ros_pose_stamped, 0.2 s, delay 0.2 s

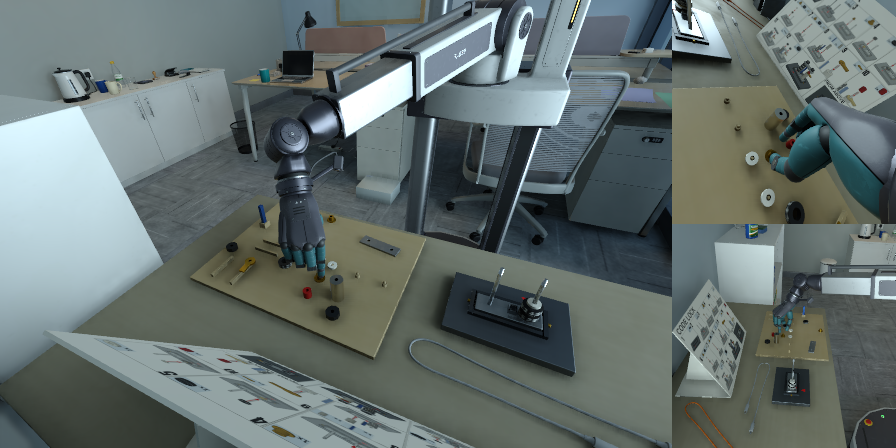R 725 -151 50, -5 7 -100, 81 58 0, 8, tips 15 28 122, 15 66 123, 6 36 87, -9 31 78, -18 32 70. Base. Camera 1068 87 443, -70 -40 -59, -46 89 -6
pose: {position: {x: 0.7254, y: -0.1509, z: 0.0502}, orientation: {x: -0.455, y: -0.889, z: -0.019, w: 0.037}}
gripper: {position: 0.0078}
thumb: {thumb_x: 0.0151, thumb_y: 0.0284, thumb_z: 0.1219}
index: {index_x: 0.0152, index_y: 0.0662, index_z: 0.1227}
middle: {middle_x: 0.0064, middle_y: 0.0362, middle_z: 0.0866}
ring: {ring_x: -0.0087, ring_y: 0.0315, ring_z: 0.0783}
little: {little_x: -0.0184, little_y: 0.0323, little_z: 0.0704}
base: {forward: 0.0000, left: 0.0000, turn_left: 0.000}

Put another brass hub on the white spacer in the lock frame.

pose: {position: {x: 0.7241, y: -0.1562, z: 0.0324}, orientation: {x: -0.455, y: -0.889, z: -0.019, w: 0.037}}
gripper: {position: 0.0024}
thumb: {thumb_x: 0.0151, thumb_y: 0.0334, thumb_z: 0.1219}
index: {index_x: 0.0162, index_y: 0.0612, index_z: 0.1217}
middle: {middle_x: 0.0066, middle_y: 0.0367, middle_z: 0.0871}
ring: {ring_x: -0.0088, ring_y: 0.0306, ring_z: 0.0770}
little: {little_x: -0.0173, little_y: 0.0322, little_z: 0.0704}
